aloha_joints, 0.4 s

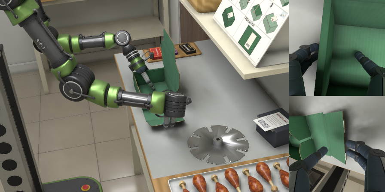R joints 23 20 64 65 -109 76, 543 -246 57, 0 47 -88, -1 -88 -47, 40, tips 0 -29 146, 12 28 146, -12 28 147. L joints -10 -1 93 36 -65 84, 546 97 22, 43 5 -90, 3 -100 -4, 77, tips 0 48 145, 12 -46 147, -12 -45 146. Torso joints 747. Base. Camera 288 -1529 996, 11 84 -54, 98 -18 -7
[-0.174, -0.020, 1.618, 0.632, -1.128, 1.458, 0.61, 0.000, 0.048, 0.145, 0.012, -0.046, 0.147, -0.012, -0.045, 0.146, 0.395, 0.353, 1.122, 1.131, -1.894, 1.333, 0.31, 0.000, -0.029, 0.146, 0.012, 0.028, 0.146, -0.012, 0.028, 0.147, 0.747, 0.000, 0.000, 0.000]

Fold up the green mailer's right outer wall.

[-0.195, -0.011, 1.586, 0.593, -1.109, 1.475, 0.68, 0.000, 0.057, 0.146, 0.012, -0.046, 0.147, -0.012, -0.046, 0.146, 0.389, 0.366, 1.080, 1.112, -1.881, 1.302, 0.40, 0.000, -0.037, 0.146, 0.012, 0.036, 0.146, -0.012, 0.036, 0.147, 0.747, 0.000, 0.000, 0.000]
